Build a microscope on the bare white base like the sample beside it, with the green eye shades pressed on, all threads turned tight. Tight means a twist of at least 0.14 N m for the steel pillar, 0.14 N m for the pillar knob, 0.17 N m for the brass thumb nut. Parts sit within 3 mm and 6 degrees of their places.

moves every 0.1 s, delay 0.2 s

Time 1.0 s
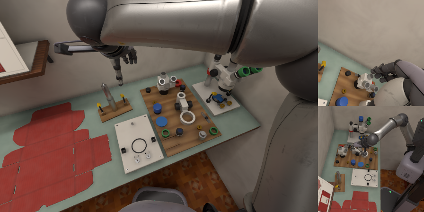C554 R471567330500600500508500600081t513490603i518589604m503590605r489590602e540520278

hold
R499497499
R499490499e500491500
R499481500e500482500
R500472500e500474500
R500468500e500472499
R500469499e500472499
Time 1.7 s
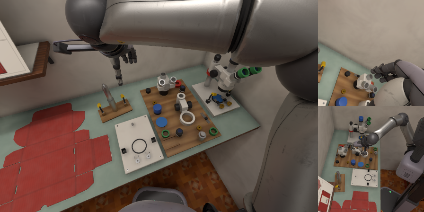C554 R470566330500600500508500600081t513490603i518589604m503590605r489590602e540519278

R500471499e500473500
R500475499e500474500
R499481500e500476501
hold
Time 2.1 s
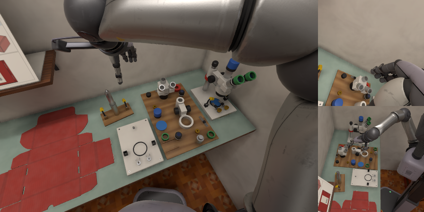C554 R471565330500600500508500600081t513490603i518589604m503590605r489590602e540519278

hold
hold
R500499499
hold
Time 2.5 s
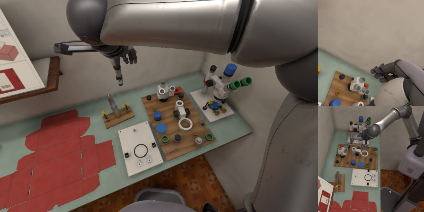C554 R471567330500600500508500600081t513490603i518589604m503590605r489590602e540520278

hold
hold
R503503502500501500500
R515516507500506499500e508506508
R534539515499514498500e518516516
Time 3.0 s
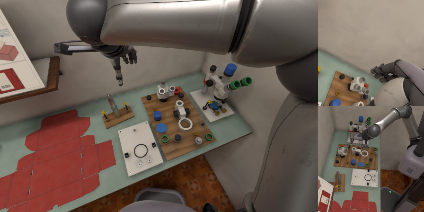C554 R471567330500600500508500600081t513490603i518589604m503590605r489590602e540520278

R556566520499522498500e530529525
R574590518499528497500e541542529
R583608506500530497500e548553529
R583615488501529498500e550560525
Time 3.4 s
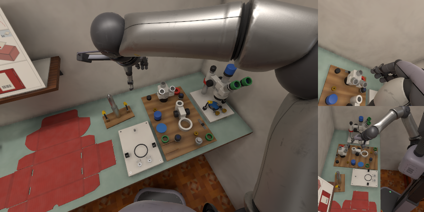C554 R483582335502600499525501597081t513490603i518589604m503590605r489590602e549528286

R574610471502526500500e549562517
R560594459502521502500e543558509
R543572457502516503500e533549503
R527547466501510502500e522533500
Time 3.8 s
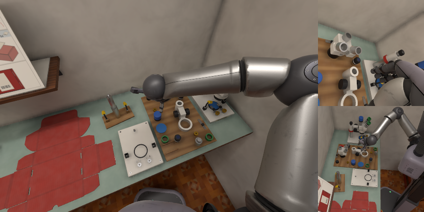C554 R511620332503600499555500584081t513490603i518589604m503590605r489590602e565549292

R513524480500506501500
R504509492
R500502498500501500500
hold
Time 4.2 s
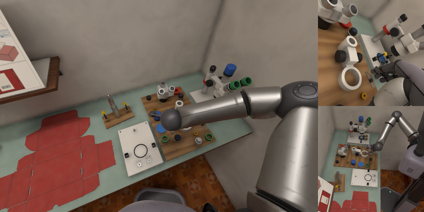C554 R520636322500600500564500576081t513490603i518589604m503590605r489590602e571557293

hold
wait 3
R498498499
hold
hold
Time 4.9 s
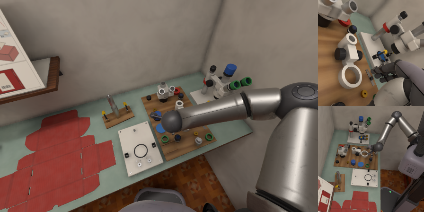C554 R520636321500600500565500576081t513490603i518589604m503590605r489590602e571557292

hold
hold
B500500504
B500499513
B501498524
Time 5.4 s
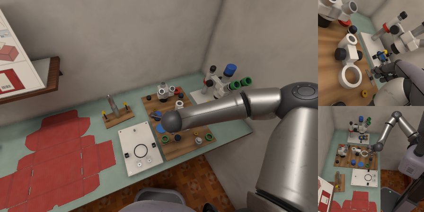C554 R520636321500600500565500576081t513490603i518589604m503590605r489590602e571557293

B501497534
B501496543
B502495552
B502494560
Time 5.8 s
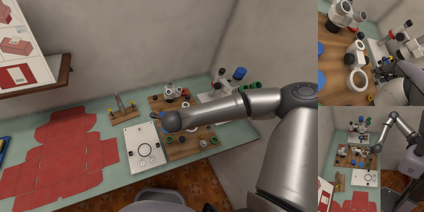C554 R520636321500600500565500576081t513490603i518589604m503590605r489590602e571557292

B502494567
B503494572
B503493576
B503493579
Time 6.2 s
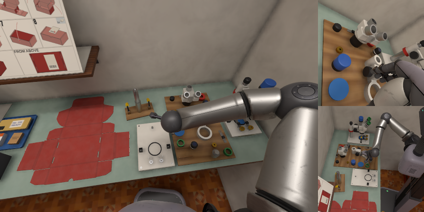C554 R520636321500600500565500576081t513490603i518589604m503590605r489590602e571557293

B503493580
B503493579
B502493578
B502494575
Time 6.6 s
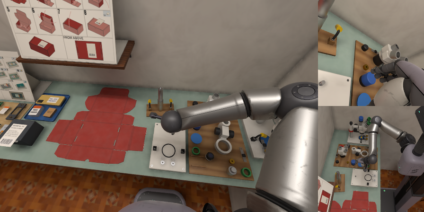C554 R520636321500600500565500576081t513490603i518589604m503590605r489590602e571557292

B502494569
B503494563
B502495556
B502496548
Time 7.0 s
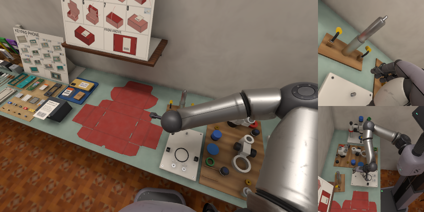C554 R520636321500600500565500576081t513490603i518589604m503590605r489590602e571557293

B501497539
B501497529
B500498519
hold
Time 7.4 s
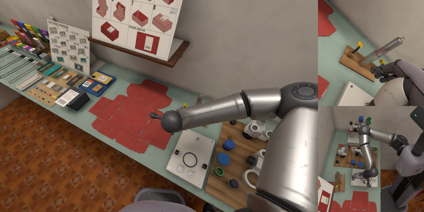C554 R520636321500600500565500576081t513490603i518589604m503590605r489590602e571557292

B498495501
B494485499
B488472500
B483461500
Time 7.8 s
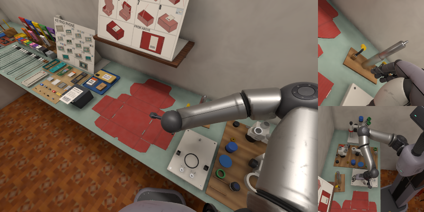C554 R521636321500600500565500576081t513490603i518589604m503590605r489590602e572557292

B479452500
B477446500
B476443501
B476442501
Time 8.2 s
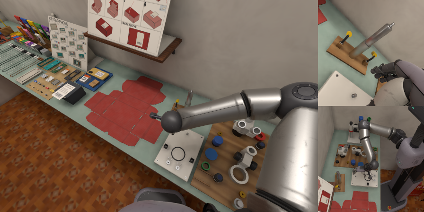C554 R520636321500600500565500576081t513490603i518589604m503590605r489590602e571557292

B476444500
B478448500
B481456500
B485465500
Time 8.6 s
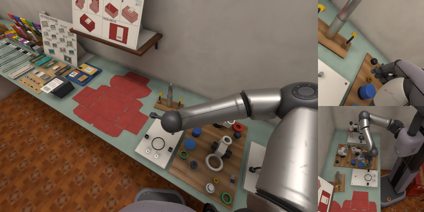C554 R520636321500600500565500576081t513490603i518589604m503590605r489590602e570557293

B489476500
B495487500
hold
hold
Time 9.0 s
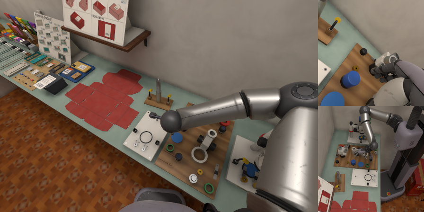C554 R519636321500600500565500576081t513490603i518589604m503590605r489590602e569557294

hold
hold
hold
hold
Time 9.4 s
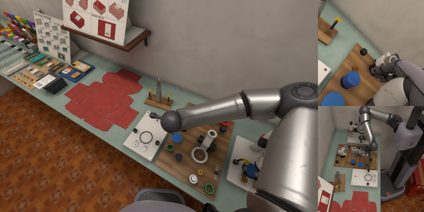C554 R520636321500600500565500576081t513490603i518589604m503590605r489590602e571557292

hold
hold
hold
Ri501500500r500491501
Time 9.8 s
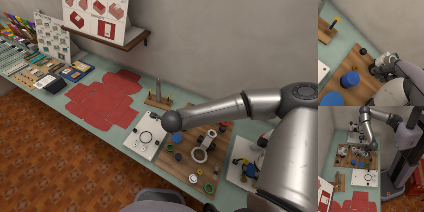C554 R520636321500600500565500576081t513490603i518589604m503590605r489590602e571557292

Rm501500500r500464495
Ri502500500m502500500r502446473
Rr502456456
hold
Rr501496480
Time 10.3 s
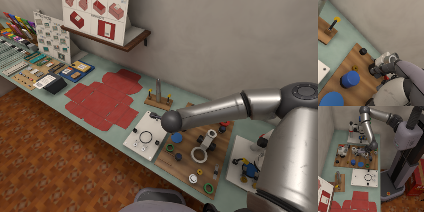C554 R520636321500600500565500576081t513490603i519589604m505590605r490544589e571557293

Rr500498493
Rt500501500i500499500m500499500r500500495
R499499499500502500500t500505501i500493501m500495500
R499498497500506500500i500493501
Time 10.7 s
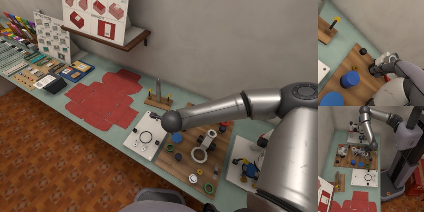C554 R520636321500600500565500576081t513489603i520589604m505590605r492533558e571557293

R500506496500512500500t500506501m500495500
R500520496500517500500t500503501i500499500m500499500
R500533496500520500500t500515502i500494501m500494500r500500499
R500540497500522499500t500501500i500499500m500499500r501500500
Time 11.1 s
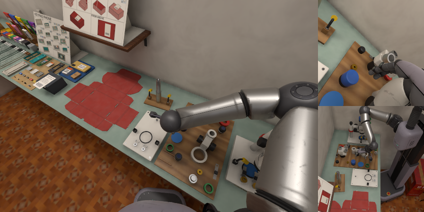C554 R520637321500600500571500570075t513495604i520582605m505584605r491534555e569559294

R499539498500521499500t500513501i500493501m500493500r500500499
R499533498500518499500t500494499i500503500m500501500r500500501
R499523498501512500500t500495499
Ri500504499m500502500
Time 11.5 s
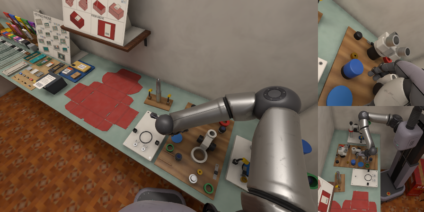C554 R520650320500600499586500551062t513504606i520577606m505580605r492534555e562568298

hold
R499501500500501500500
R499500500
hold
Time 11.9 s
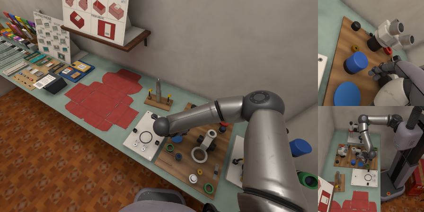C554 R520654319500600500590500544071t513497605i520581605m505582605r492534556e561571299

R499501500
R499510500
R499520500
R499525499e497519501
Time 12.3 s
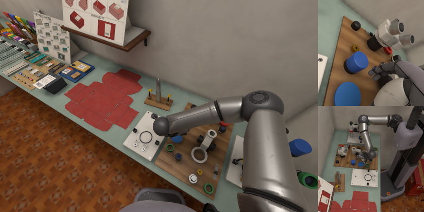C554 R520655320500600500590500543072t513497605i520581605m505582605r492534556e561571299

R499523500e496518501
R500519499
R500514499
R500508499
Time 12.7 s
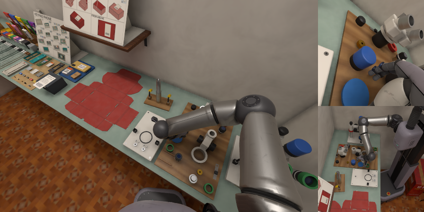C554 R520663320500600500590500543072t513497605i520581605m505582605r492534556e559577300

hold
hold
Rt500505500i500495500m500495500
hold
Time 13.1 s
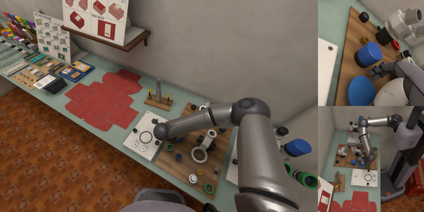C554 R520666319500600500590500543072t513497605i520581605m505582605r492534556e559578300

Ri500495500m500495500
Rt500504500i500495500m500495500
Rt500504500i500495500m500495500
Rt500504500i500495500m500495500
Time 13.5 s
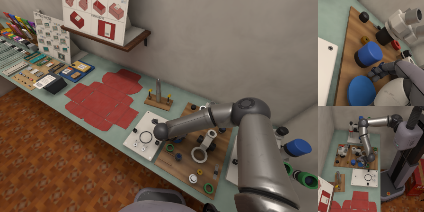C554 R520666319500600500590500543062t513502605i520576605m505576605r492534556e559578300

Rt500504500i500495500m500495500
Rt500499500i500499500m500495500
Rt500502500i500499500m500499500
Rt500507500i500497500m500499499r500500499
Rt500513500i500495500m500497499r500500497
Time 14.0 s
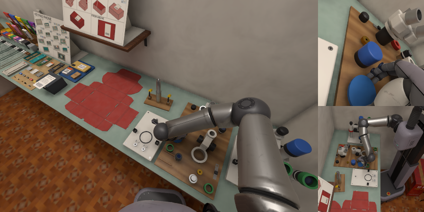C554 R520666319500600500590500543055t513503605i520571605m505570605r492534556e559578300

Rt500513500i500494500m500495499
Ri499493500m500494500
Rr500500498
Rt501512499m500494499r500500498
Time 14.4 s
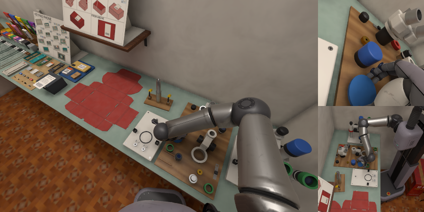C554 R520666319500600500590500543052t512506605i520571605m505571605r492534553e559578300

Rr500500498
hold
Rr500500498
hold
R498491500500499500500
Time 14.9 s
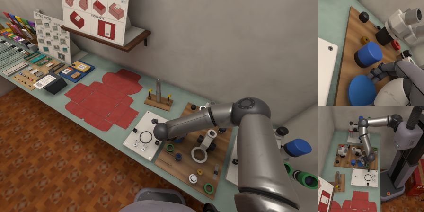C554 R520666319500600500590500543052t513506604i520571605m505571605r492534550e559578300

R498479500500497500500r500501498
R490467500500492500500
R480461499500487500500
R464463499500483500500
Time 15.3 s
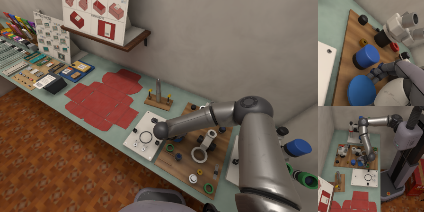C554 R519660320500600500589500546052t513506604i520571605m505571605r492534548e560575300

R449469500500480500500r500501499
R439479500500478500500e460493509
R433488500500477500500e454498508
R434499500500477500500e453506507
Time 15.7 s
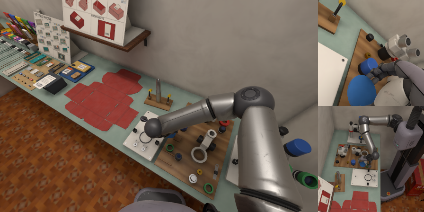C554 R505649320500600500576500565052t513506604i520571605m505571605r492535547e551568302

R438510500500478500500e453511504
R451520499500481500500e462515502
R467528499500484500500e473518501
R483524499500489500500
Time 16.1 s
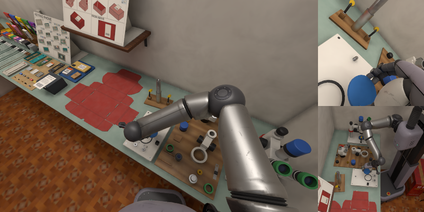C554 R484651320501600500557500582052t513506604i520571605m505571605r492536547e536571303

R493515499
R498506500500497501500
hold
hold
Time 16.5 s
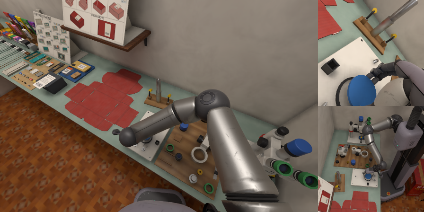C554 R480657319501600500549500587052t513506604i520571605m505571605r492536547e532574303

hold
R501501499502500500500
R501502498503500501500
R501504498
R501506498
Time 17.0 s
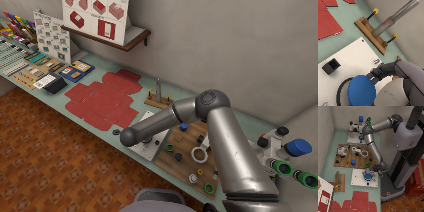C554 R480658320500600501548499587052t513506604i520571605m505571605r492536547e532575303

R500508499
R500509499
R499509500
R500508500
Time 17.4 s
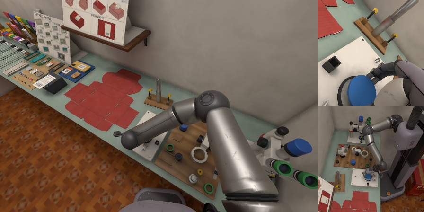C554 R480660319499600502548499588052t513506604i520571605m505571605r492536547e532576303

R500505500
hold
hold
hold
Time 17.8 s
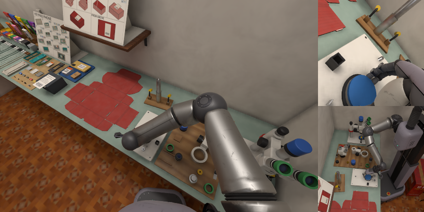C554 R480663319499600502548499588052t513506604i520571605m505570605r492536547e532577303

hold
hold
R500501499
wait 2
Rt500506500i500497500m500497500
R500500499t500499500i500499500m500499500
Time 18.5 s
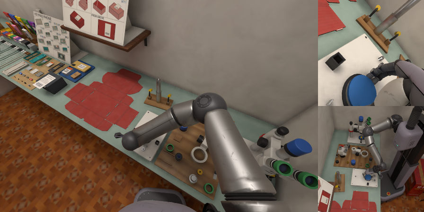C554 R480663319499600502548498588052t513506604i520571605m505571605r492536547e531578303

Rt500498500i500502500m500501500
Rt500498500i500503500m500503500
Rt500497500i500504500m500505500
Rt500496500i500505500m500506500r500499502
Rt500496500i500504500r500499504
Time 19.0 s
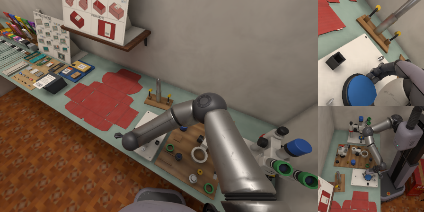C554 R480663319499600502548499588057t513503604i520573605m505572605r492536547e532577303

Rt500497500i500503500r500500505
R500499500t500499500r500499505
Rt500501500r500499504
R500491500r500499503
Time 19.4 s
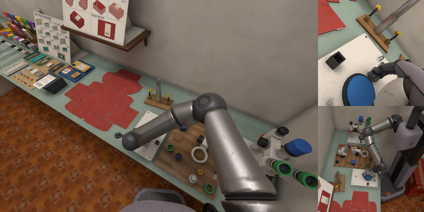C554 R480663319499600502548499588066t513499604i520578606m505578605r492535551e532578303

R500478500r500500502
R500460500
R500444499
R500439499e514465498
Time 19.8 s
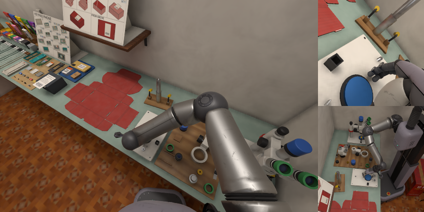C554 R480659319499600502548499587065t513500604i520578606m505578605r492534555e533573303

R500442499e514470497
R500456499
R499475499
R499490500
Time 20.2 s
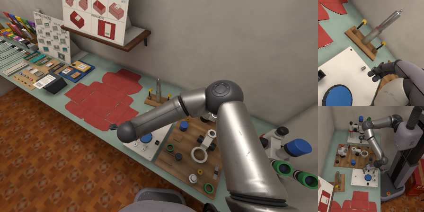C554 R480639319499600502548499588065t513500604i520578606m505578605r492534555e538563303

R499497500
hold
hold
R500500499
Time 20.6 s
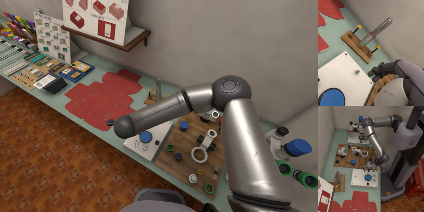C554 R480635319499600502548499588065t513500604i520578606m505578605r492534555e538561302

R506502499500503500500
R520505499499511501500e510498499
R542511497498522503500e525499498
R565516492497535504500e539497495
R585520483497547505500e551498491
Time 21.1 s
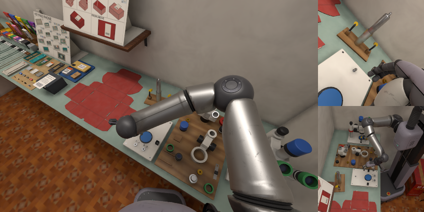C554 R486637319498600501558500582065t513500604i520578606m505578605r492534555e542561302

R597521470497556504500e559498485
R600520456497562502500e564499479
R595517444497563499500e562501474
R582512437497560497500e556503471
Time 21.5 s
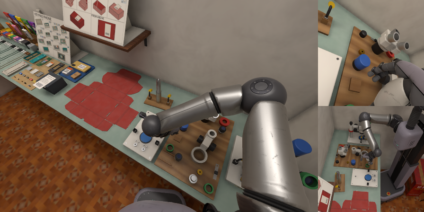C554 R517644311493600501594507535065t513500604i520578606m505578605r492534555e561560298

R564508437497553495500e548504472
R546504445497543494500e536504476
R528502460498529495500
R514500477498516497500
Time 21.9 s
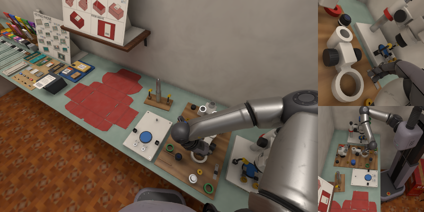C554 R541648292497600501596503472065t513500604i520578606m505578605r492534555e578561289

hold
hold
hold
hold
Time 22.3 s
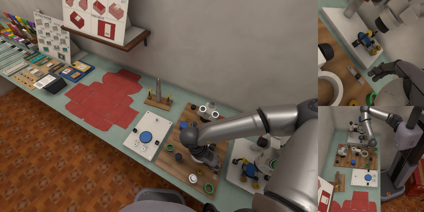C554 R545648286499600500591500459065t513500604i520578606m505578605r492534555e582562286

hold
hold
R498499500
hold
R498499500
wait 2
R504495504t500507500i500494500m500493501
R511492509t500512500i500489500m500488500
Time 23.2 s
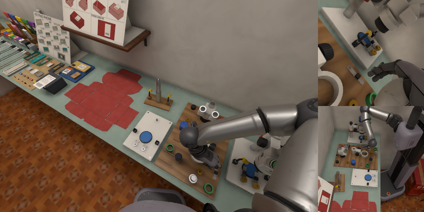C554 R545648286500600500591500459065t513500604i520578606m505578605r492534555e581562286

R522493513t500512500i500489500m500488500
R531498514t500511500i500489500m500488500
R534504507t500510500m500495500
R531510496t500503500i500495500m500495500
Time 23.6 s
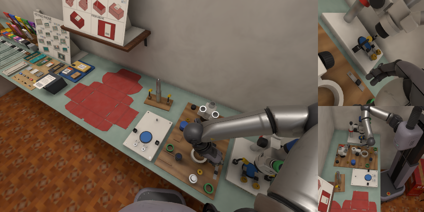C554 R551646290499600500591500459040t513512605i520566606m505565605r492534555e586560282

R523516479t500503500i500496500m500497500
R514520467t500500499i500498500m500499500
R506522465t500505499i500496499m500497499r500500499
R501520470t500501500i500498500m500499500r500500501
